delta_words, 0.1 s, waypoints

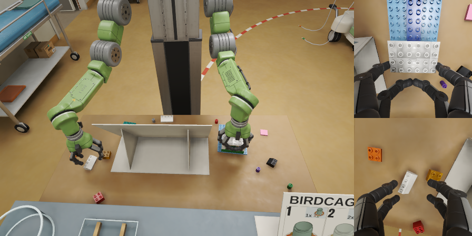R -424 748 498, 0 100 1, 96 0 28, 62, tips 19 -39 146, 18 39 147, -18 39 147, -18 -38 147. L 186 738 518, 0 100 2, 98 0 -18, 89, tips 18 52 146, 18 -52 146, -18 -6 139, -18 7 139. Base. Camera 802, -5 73 68, 100 7 0

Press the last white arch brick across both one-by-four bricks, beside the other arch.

R right 0 tipaway 0 open 1i500500500m500500500r500500500 L down 1 tipnear 1 close 14t500474498i500537495m500503498r500495497 B500499500
